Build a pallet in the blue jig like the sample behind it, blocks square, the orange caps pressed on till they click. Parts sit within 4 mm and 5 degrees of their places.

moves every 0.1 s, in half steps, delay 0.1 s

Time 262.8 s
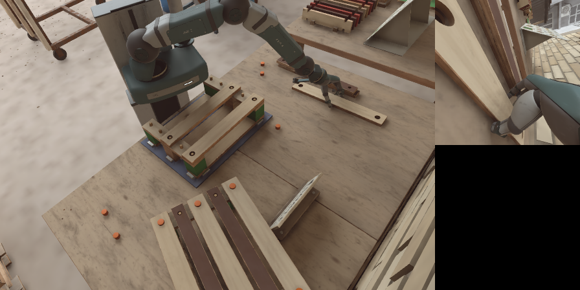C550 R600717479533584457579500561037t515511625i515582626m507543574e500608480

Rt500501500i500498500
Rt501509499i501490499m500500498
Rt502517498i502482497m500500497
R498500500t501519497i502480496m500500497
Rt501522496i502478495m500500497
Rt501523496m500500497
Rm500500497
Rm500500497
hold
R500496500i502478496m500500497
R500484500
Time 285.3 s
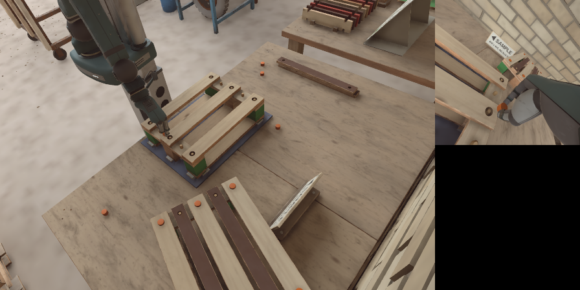C550 R431681422500600499561499421004t515534624i515563625m507544563e375561487

R505526505
hold
R502500502
hold
hold
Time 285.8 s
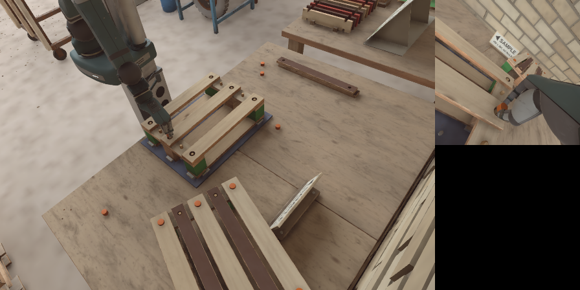C550 R432685423500600500562500421004t515534624i515563625m507544563e377563486

hold
R498506500
R497514497
R499518496
R498514498
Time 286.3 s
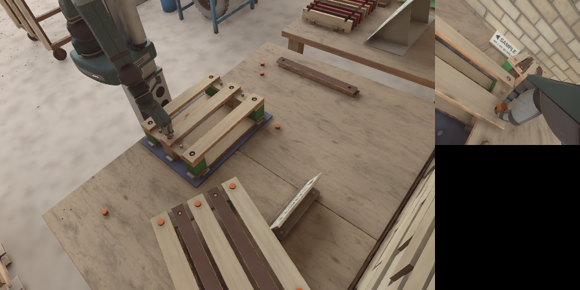C550 R432687423500600500562500421004t515534624i515563625m507544563e378563485

R500510500
R500508500t502511496i502488496m500501500
R500506500t501504499i501496499m500501500
Rt500499500i500501500m500499500
Rt500498500i500504500m500499500
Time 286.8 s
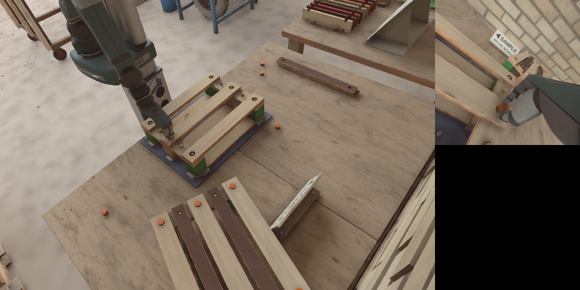C550 R432689422500600500562500421006t515533625i515563625m507545563e379565484

Rt500496500i500506500
Rt500494500i500506500m500499505
Rt500493500i500503500m500499507
Rt500494500i500502500m499500508
Rt500495500m499501506
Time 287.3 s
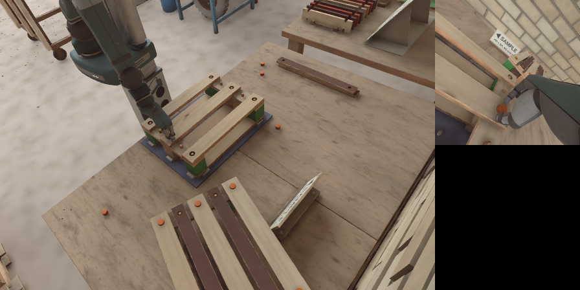C550 R432689422500600500562500421014t515526624i515569625m507543569e379565484

R500490500m500500502
R500482500t500503500i500499500m500500503
R500484500t501510498i501493498m500500501
Rt501516497i501487497m500500497
Rt500501500i500499500m500500501
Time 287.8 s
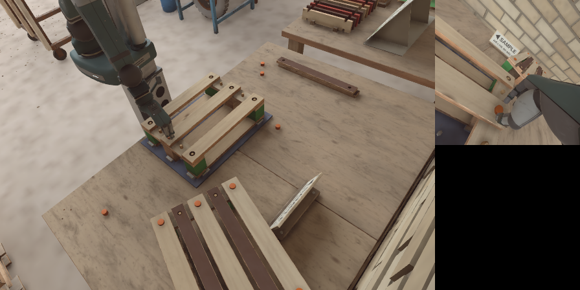C550 R432686422500600500562500421010t516529624i516566624m506543573e378564485

Rt500503499i500498500m500500499
R498498502t499492502i499506502m500500502
R498494502m500501502
R500490500t499500501i499499501
hold
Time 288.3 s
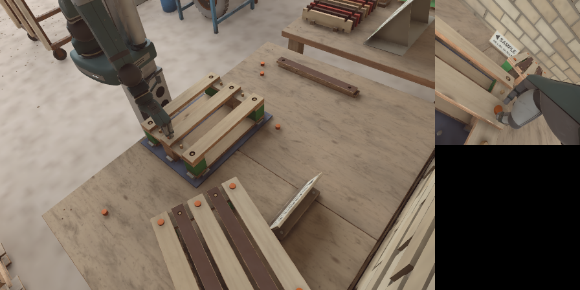C550 R432686423500600500562500421012t515528624i516567625m507543574e378563485

R502496498i500495500
Rt500502500i500498500
Rt501506499i501494499m500500498
Rt500504500i500495500m499500500
hold
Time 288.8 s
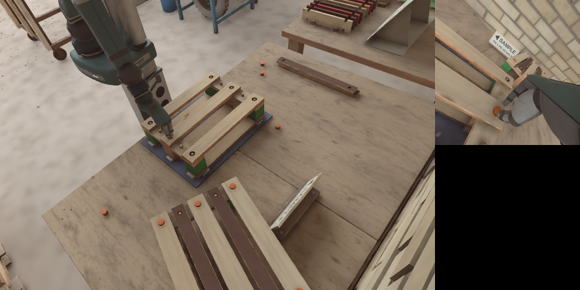C550 R432685422500600500562500421002t515535624i516560625m507544574e377563486

Rt499502501i500497501m500500501
Rt500503500i501495500
Rt500504500i501494500
Rt500505500i501494499
Rt500504500
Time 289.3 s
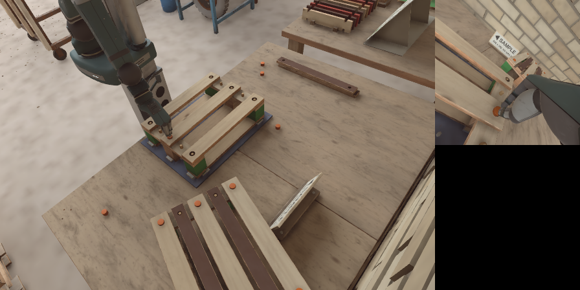C550 R432685422500600500562500421000t515539624i517554626m506544574e377563486

R498502500t500502500
R498506500t501504498i501494498m500500499
R500510500m500500497
R500510500
Rt500504499m500500497
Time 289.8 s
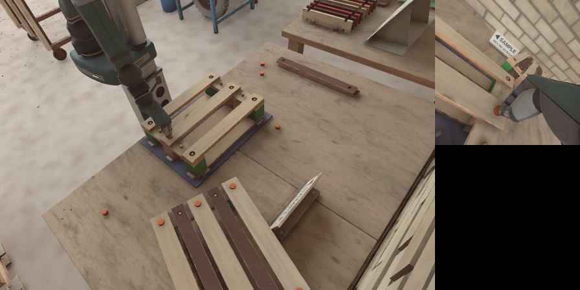C550 R432686422500600500562500421000t515540624i517551625m506544572e378563485

Rm500500497
Rm500500497
R500500500t500504499i500496499
hold
Ri501496499
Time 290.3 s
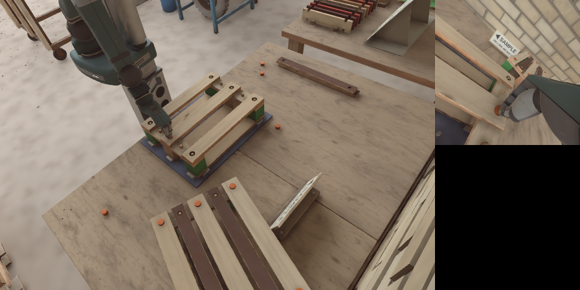C550 R432687422500600500562500421000t515540624i517551626m506544568e378564485

Rt501503499
Rt501502499i501498499
Rt500495500i499506501m500500502
Rt500489500i498515501m500500505
Rt500488500i498518501m500500505
Rm500500504
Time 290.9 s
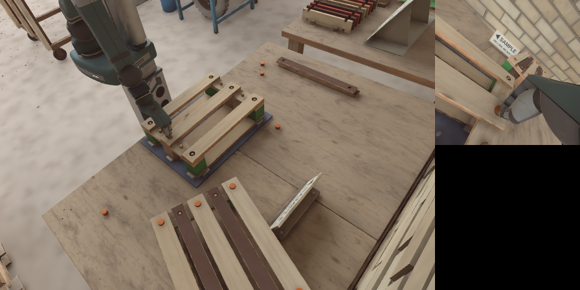C550 R432687422500600500562500421000t515535624i517554626m506544570e378564484

Ri499507499
hold
hold
hold
hold
R506498491
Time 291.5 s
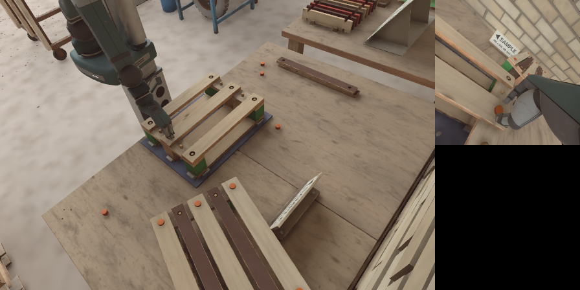C550 R432687422500600500562500421015t515526624i515567626m506544574e378564484

R516496475
R517502471
R511516480
R504526493
R498534502t500502500
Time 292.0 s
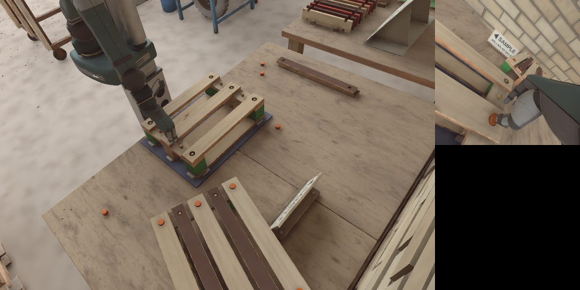C550 R435687417500600500562500421016t515524625i515568626m506544574e380566482

R497538503
R498536502t501503500
R498536500498500498500
Rt502503501
hold
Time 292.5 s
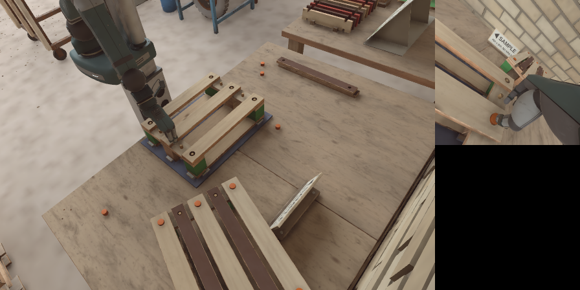C550 R435688418500600501561501421016t514525624i515568626m506544574e381567481

hold
R501516494
R501500488t503499501i500505500
R491490477497504497500t503498500
R470484471497508497500t502499500
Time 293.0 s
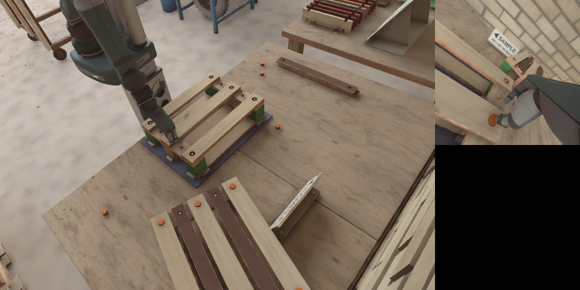C550 R435687416499600501561501421017t516524625i515570626m506544574e380567482

R442494456498514498500t500498499i500501500
R423512440498520500500t499498500
R415522430500522500500
R412522427500522500500t499499500
R409522428498520500500t499500500
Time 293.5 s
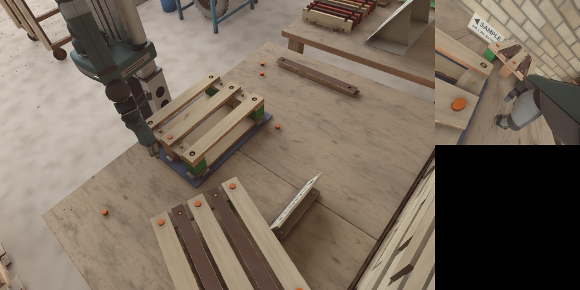C550 R419689402500600501548500412021t516522625i515572626m506544574e375568476

R409522430498520500500
R409524428500520500500
R411522429500520500500
R409522428500518500500
R409524430498518500500
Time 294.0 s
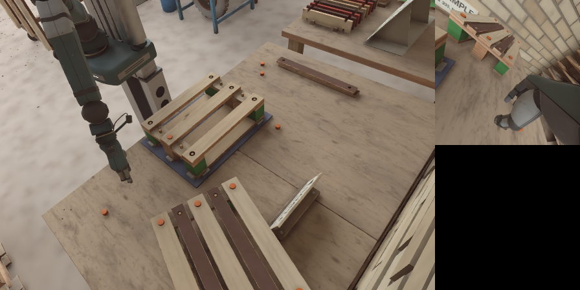C550 R398695384500600500531500405021t515522625i515572626m506544574e367575466

R409524430498518500500
R411524431498518500500
R416530434500516500500
R428540445500512500500
R454544465500508500500
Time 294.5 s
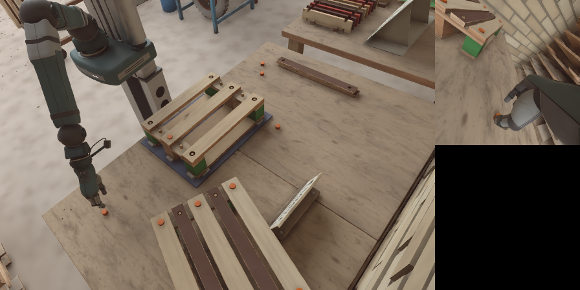C550 R377702366500600500516500401021t515522625i515572626m506544574e358585456

R480542487
R496528499
hold
hold
hold
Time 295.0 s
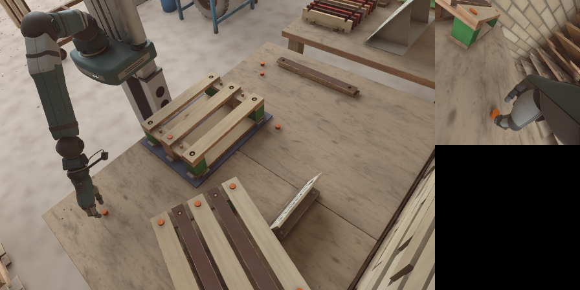C550 R373709363500600500514500401021t515522625i515572626m506544574e356592451

R499516504
R498534508
R499538506
R500532502
R500516500498500500500
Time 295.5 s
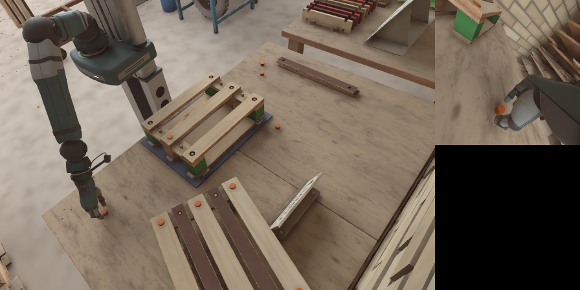C550 R373715364500600500514500401021t515522625i515572626m506544574e356595450

hold
hold
Rt500506500i500495500
hold
Rt500506500i500495500
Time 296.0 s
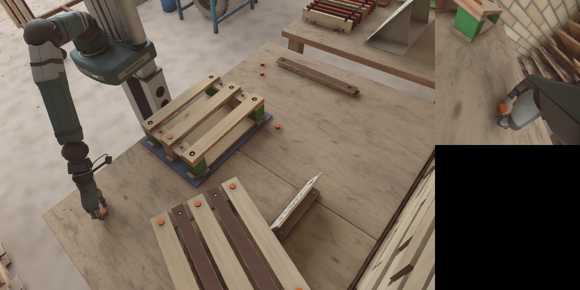C550 R373716364500600500514499401017t515525625i515570626m506544574e356597449

Rt500505500i500495500
Rt500505500i500495500
Rt500505500i500495500
Rt499505500i500495500
Rt500504499i500496499
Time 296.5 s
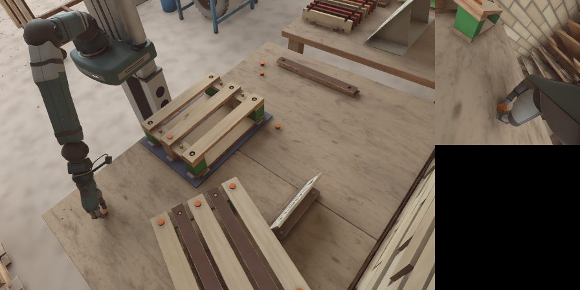C550 R373716364500600499514499401007t515531625i515564626m506544574e356597449

Rt501509497i502490497m500500497
Rt502515494i503484494
Rt502516494m500500497
Rt501514496i502486496m500500497
Rt501509498i501491498m500500497
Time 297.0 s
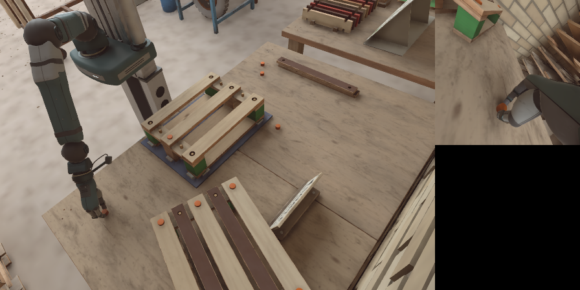C550 R373716364500600500514499401005t515533624i516562625m506544571e356597449

Rt501508498i501493498m500500497
Rm500500497
Rm500500497
R500490500t501508498m500500497
R498478500
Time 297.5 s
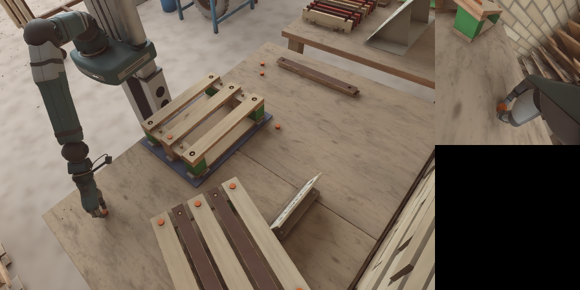C550 R373716364500600500514500401006t515532624i516562626m507544567e356597449

R498464502m500501498
R500456502
R500458500
R500466500
R500482500
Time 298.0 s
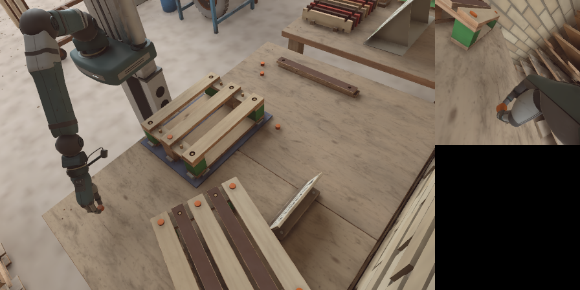C550 R372707364500600499514499401006t515532624i516562626m507545564e356591452

hold
hold
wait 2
R519494508500496500500
R539486519500492500500
R565476529500488500500
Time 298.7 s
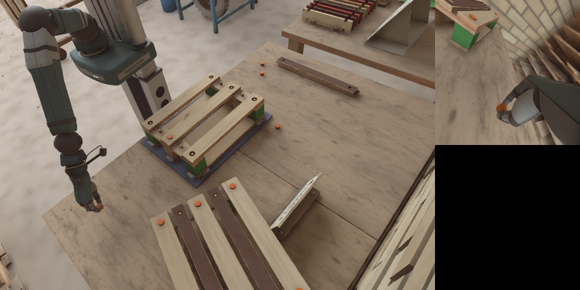C550 R374705364500600500515500401006t515532624i516562626m507545564e356589453

R582470537500484500500
R593468541500482500500
R597468542500482500500
R599466543502482500500
R599466545502482500500t502509498i500491498m500500499
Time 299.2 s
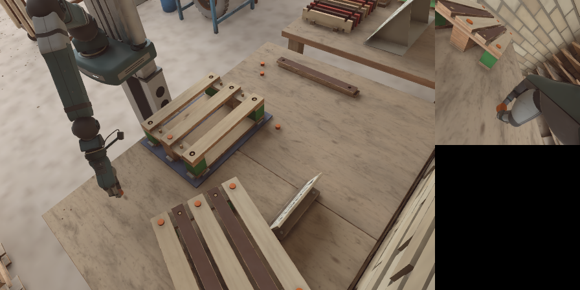C550 R394698374500600499528499404006t515532624i516562626m507545564e365582459

R599466545500482500500t502508498i500492498
R599468545500480500500
R599468543500480500500
R601466543500482500500
R599466545500482498500
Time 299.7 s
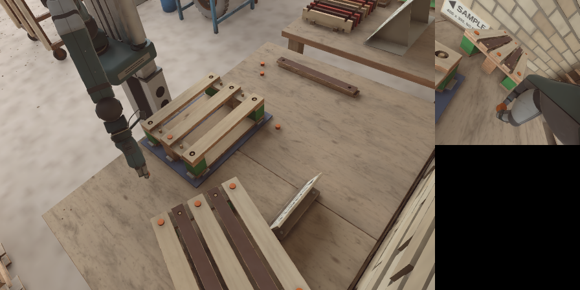C550 R418689385500600499544500410006t516532625i515562626m507545563e374576467

R599468545500482500500
R599466543500482500500t500509497i501490497
R599468545500482500500t500508498i501492498
R593480543500484500500i501491498
R582496537500486500500i501492498
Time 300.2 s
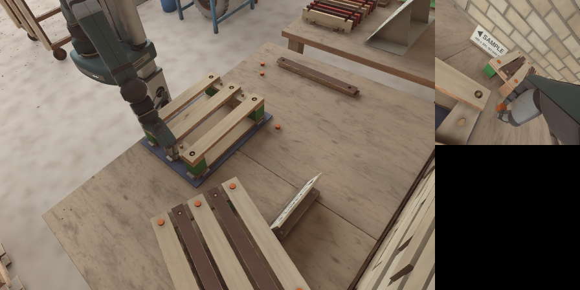C550 R443681396500600499558500419006t516532624i515562626m507545563e382574475

R552518524500492500500i501491497
R520532511i501492498
R503524503
R500510500500500500500
hold
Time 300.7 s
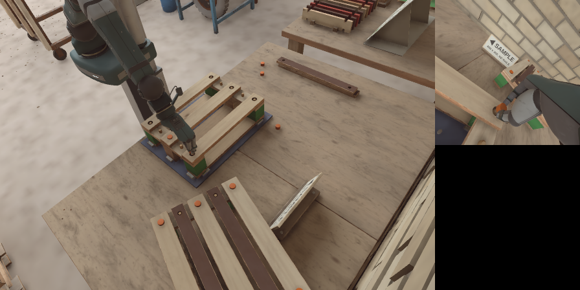C550 R454684402500600500564500423006t516532625i515562626m507545563e388577475

hold
hold
R498508500
R498516500
R498518500
R500514500
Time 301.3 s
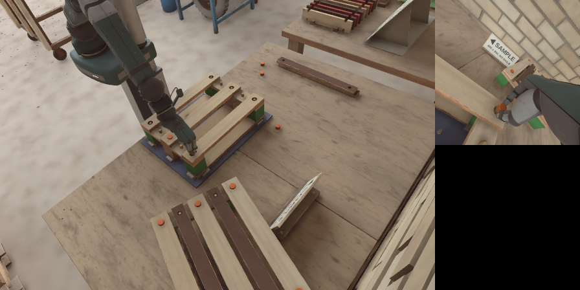C550 R454686402500600500564500423006t516532625i515562626m507545563e388578475

R500512500
R500508500t500506498i501494498
R498506500t500502499i500498499
Rt500499500i500501500
Rt500497500i499504500
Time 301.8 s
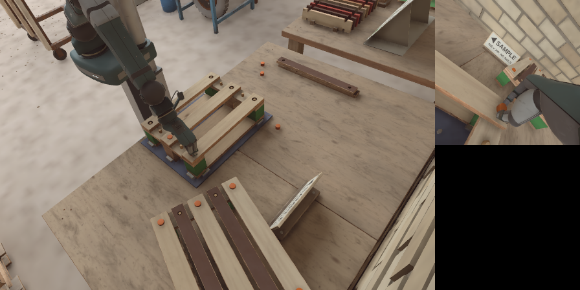C550 R454689401500600500564500423007t516532624i515562626m507545563e389580474

R500502500t500495500i499505500
Rt500494500i500506500m500498503
Rt500494500i500505500m500499504
Ri500504500m500499508
R500500500t499497500
